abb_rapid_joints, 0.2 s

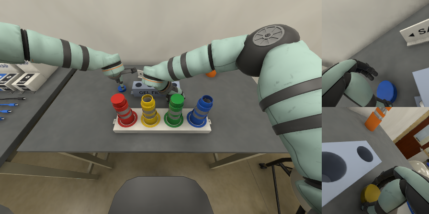R joints 116 24 -110 83 -120 113 -61, 519 -66 14, 0 0 -100, 18 -98 0, 37, tips 13 14 104, 18 63 105, 4 65 105. L joints 119 53 -122 95 -128 67 -92, 617 219 37, 0 0 -100, -86 -51 0, 58, tips 13 -4 105, 18 -75 105, 3 -75 105. Torso joints 190. Base. Head 0 43. Camera 176 1 439, 58 0 -81, 0 -100 0
T_ROB_R: MoveAbsJ [116.2,24.2,-109.5,83.2,-120.2,113.0,-60.9], vmax, fine, tool0;
T_ROB_R: g_MoveTo 37.1;
T_ROB_R: Set_thumb [13.1,14.1,104.4];
T_ROB_R: Set_index [17.8,63.0,105.0];
T_ROB_R: Set_middle [3.6,64.5,105.5];
T_ROB_L: MoveAbsJ [119.1,53.0,-122.1,95.1,-127.6,67.3,-92.2], vmax, fine, tool0;
T_ROB_L: g_MoveTo 57.9;
T_ROB_L: Set_thumb [12.6,-4.3,104.5];
T_ROB_L: Set_index [18.2,-74.9,105.4];
T_ROB_L: Set_middle [3.5,-74.6,105.0];
Set_torso [190.3];
Set_base [0.0,0.0,0.0];
Set_head [0.0,43.0];

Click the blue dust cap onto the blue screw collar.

T_ROB_R: g_MoveTo 22.1;
T_ROB_R: Set_thumb [14.1,37.1,99.4];
T_ROB_R: Set_index [16.8,48.0,102.0];
T_ROB_R: Set_middle [3.8,54.8,102.8];
T_ROB_L: g_MoveTo 58.6;
T_ROB_L: Set_thumb [12.2,-3.5,104.5];
T_ROB_L: Set_index [18.2,-75.1,105.4];
T_ROB_L: Set_middle [3.0,-75.1,105.3];
Set_base [0.0,-0.1,0.0];
